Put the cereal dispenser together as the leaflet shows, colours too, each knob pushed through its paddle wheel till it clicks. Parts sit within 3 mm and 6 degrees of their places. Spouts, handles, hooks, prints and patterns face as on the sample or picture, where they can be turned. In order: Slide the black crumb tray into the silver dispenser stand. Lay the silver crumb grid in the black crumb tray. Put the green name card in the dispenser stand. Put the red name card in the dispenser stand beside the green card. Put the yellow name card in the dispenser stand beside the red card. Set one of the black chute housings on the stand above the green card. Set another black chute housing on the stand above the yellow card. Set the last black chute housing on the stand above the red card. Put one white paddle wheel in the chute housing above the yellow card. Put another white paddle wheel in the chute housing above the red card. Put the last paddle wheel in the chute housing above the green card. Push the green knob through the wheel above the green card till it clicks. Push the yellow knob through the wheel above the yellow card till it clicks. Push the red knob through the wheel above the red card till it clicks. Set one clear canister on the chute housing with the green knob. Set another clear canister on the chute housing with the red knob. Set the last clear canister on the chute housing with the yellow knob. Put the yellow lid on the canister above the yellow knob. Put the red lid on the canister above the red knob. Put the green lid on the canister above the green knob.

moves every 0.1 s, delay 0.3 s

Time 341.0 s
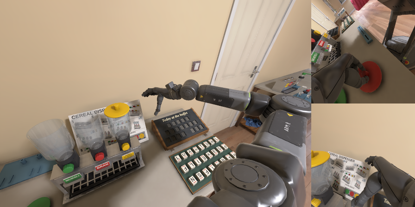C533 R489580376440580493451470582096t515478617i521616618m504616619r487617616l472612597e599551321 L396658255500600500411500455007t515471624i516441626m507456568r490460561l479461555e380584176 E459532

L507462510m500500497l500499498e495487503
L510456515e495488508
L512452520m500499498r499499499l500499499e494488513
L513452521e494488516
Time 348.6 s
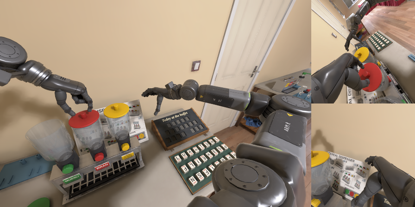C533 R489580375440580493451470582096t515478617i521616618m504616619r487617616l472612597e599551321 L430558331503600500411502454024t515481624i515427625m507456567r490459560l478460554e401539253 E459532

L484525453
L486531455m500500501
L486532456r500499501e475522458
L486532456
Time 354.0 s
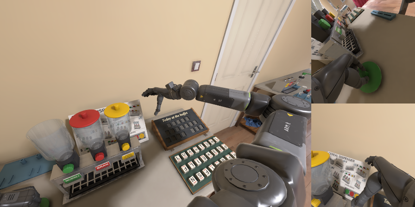C533 R489580375440580493451470582096t515478617i521616618m504616619r487617616l472612597e599551321 L370658288500600500411499455007t515471624i516441625m506457571r490460563l479461557e384588218 E459532

L499491499m500500497r500499497l500500498
L500480500e493489494
L502468501e490484491
L503457502m500500497r499499498l500499499e489481489
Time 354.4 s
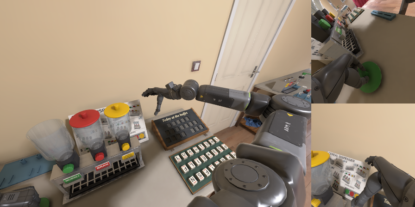C533 R489580375440580493451470582096t515478617i521616618m504616619r487617616l472612597e599551321 L369658288500600500411500455007t515471624i516441625m506456568r490460560l479460554e383588217 E459532

L506450503e490480491
L507445505e491478493
L507444505m500499499r500499499l500499499e492477496
L507445505e494478499
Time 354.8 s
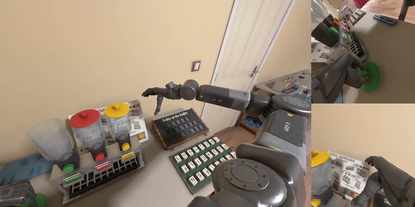C533 R489580375440580493451470582096t515478617i521616618m504616619r487617616l472612597e599551321 L370644289499600500411499455007t515471624i516441625m506456564r490458557l479459552e379580213 E459532

L506444505e495476502
L507444505
L507445505
L507445505
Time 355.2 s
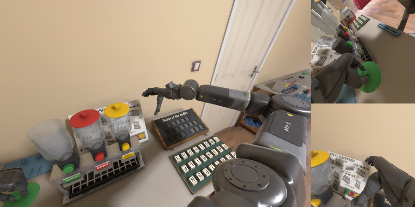C533 R489580375440580493451470582096t515478617i521616618m504616619r487617616l472612597e599551321 L373622291499600500411499455008t515471624i516441625m506455563r490458556l478458551e377571212 E459532

L507444505
L507445505e501473510
L506445505e502470512
L507444505
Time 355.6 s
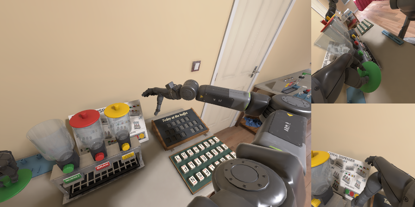C533 R489580375440580493451470582096t515478617i521616618m504616619r487617616l472612597e599551321 L376602293499600500411499455008t515471624i516441625m506455563r490458556l478458551e376564214 E459532

L507444505
L508444505
L508446506
L515453512
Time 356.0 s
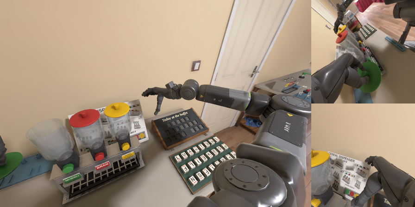C533 R489579375440580493451470582096t515478617i521616618m504616619r487617616l472612597e599551321 L379577296500600500411500455008t515471624i516441625m506455563r490458556l478458551e378550220 E459532

L525468521e516479523
L535482530e518486526
L539493534e519492528
L538500533e519496528
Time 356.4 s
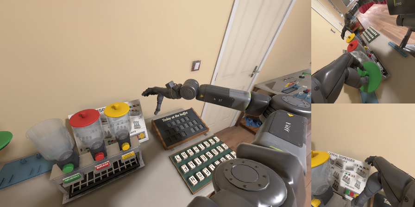C533 R489579375440580493451470582096t515478617i521616618m504616619r487617616l472612597e599551321 L383558300500600500411500455008t515471624i516441625m506455563r490458556l478458551e381541226 E459532

L534503530e518498524
L525506521e512500516
L513510510
L504509501
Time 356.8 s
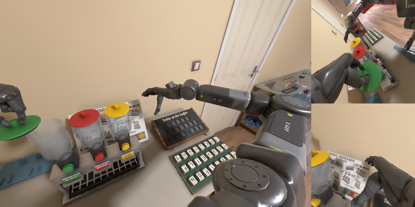C533 R489579375440580493451471582096t515478617i521616618m504616619r487617616l472612597e599551321 L399555315500600499411499455008t515471624i516441625m506455563r490458556l478458551e390537240 E459532

L500504498
L499500498
hold
hold
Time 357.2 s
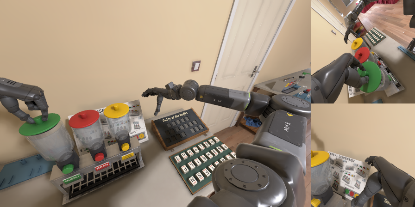C533 R489580375440580493451471582096t515478617i521616618m504616619r487617616l472612597e599551321 L404559319500600500411499455008t515471624i516441625m506455563r490458556l478458551e391539242 E459532

hold
hold
hold
hold
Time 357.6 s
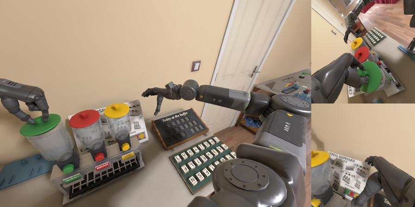C533 R489580375440580493451470582096t515478617i521616618m504616619r487617616l472612597e599551321 L404559320500600500411500455008t515471624i516441625m506455563r490458556l478458551e391539242 E459532

hold
hold
L500499497
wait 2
L500498498
hold
L500499499
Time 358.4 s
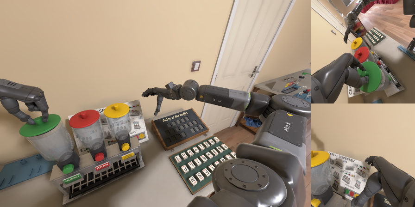C533 R489580375440580493451470582096t515478617i521616618m504616619r487617616l472612597e599551321 L404559319500600500411500455008t515471624i516441625m506455563r490458556l478458551e391539241 E459532

L500500500500499499500
L500501500
L501502499
L501504499
L500504498
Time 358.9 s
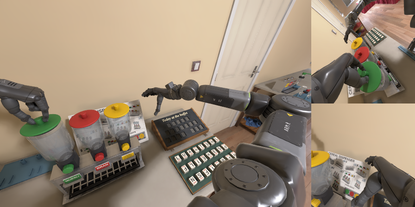C533 R489580375440580493451470582096t515478617i521616618m504616619r487617616l472612597e599551321 L404559320501600500411500454008t515471624i516441625m506455563r490458556l478458551e391540242 E459532

L499504498
L499503498
hold
L500500498
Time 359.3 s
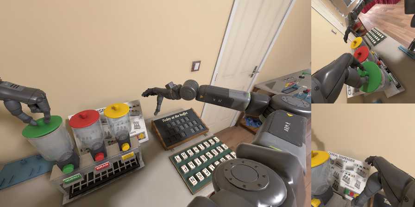C533 R489580375440580493451470582096t515478617i521616618m504616619r487617616l472612597e599551321 L404561320500600500411500454008t515471624i516441625m506455563r490458556l478458551e390541241 E459532

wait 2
L500502499
L500506499
L500509498
L500510498
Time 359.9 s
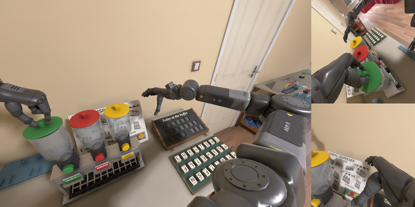C533 R489580375440580493451470582096t515478617i521616618m504616619r487617616l472612597e599551321 L404562320500600500411500454008t515471624i516441625m506455563r490458556l478458551e390542241 E459532

L499512499
L499512499
L499511499
hold
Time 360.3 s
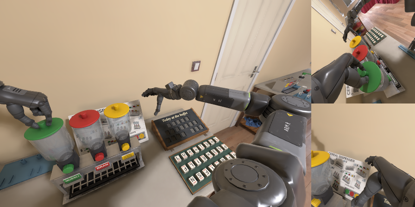C533 R489580375440580493451470582096t515478617i521616618m504616619r487617616l472612597e599551321 L404564320500600500411501454007t515471624i516442625m506455563r490458556l478458551e389543241 E459532

hold
L498504500t501491498i501508498
L498498499t500497499i500503499
L499497499t500501500i500499500
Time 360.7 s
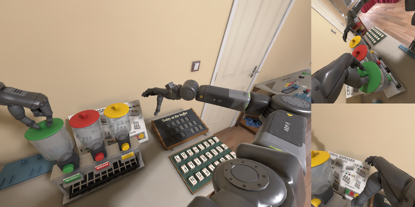C533 R489580375440580493451470582096t515478617i521616618m504616619r487617616l472612597e598551321 L404565320500600501411501454008t515471624i516442625m506455563r490458556l478458551e388543241 E459532

Lt500501500
Lt500502500i500498500
L500497498t500502500i500498500
L500493498t500505500i499493500m500500502r500501501l500501501
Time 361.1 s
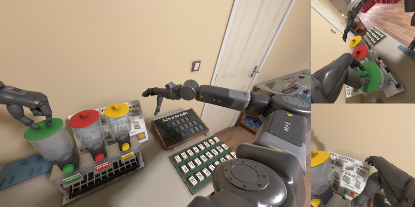C533 R489580375440580493451470582096t515478617i521616618m504616619r487617616l472612597e599551321 L404564320500600500411500454010t515473624i516440625m506455563r490458556l478458551e389543241 E459532

L500487498t500510500i499487500r500503503
L502477497t500514500i499483500m500501507r500502506l501502505
L505468493t500517500i500481500m500501504l501501504
L512462485t500518500i500482500m500500506r500500503e501479494
L518460478t500514500i500485500m500500505r500500502l501501503
